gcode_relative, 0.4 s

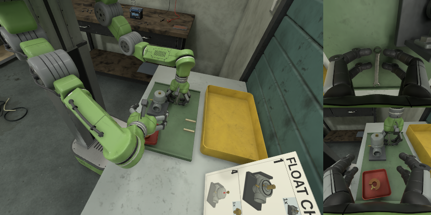R 473 -109 137, -18 86 -47, 98 21 0, 101, tips 18 -59 146, 18 59 146, -18 59 147, -18 -59 147. L 506 134 10, 0 0 -100, -99 -13 0, 22, tips 18 19 131, 18 -19 131, -18 -19 131, -18 19 131. Base. Camera 657 -460 591, -26 64 -72, 90 43 7

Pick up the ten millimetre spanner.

T1 G91 G1 X0.0 Y0.0 Z0.0 A0.0 B0.0 C0.0 S101.6
T2 G91 G1 X0.0 Y0.4 Z-3.2 A0.0 B0.0 C0.0 S21.1
T2 M100 (thumb) 1.0 -1.2 -0.4
T2 M100 (ring) 0.0 -1.7 -0.4
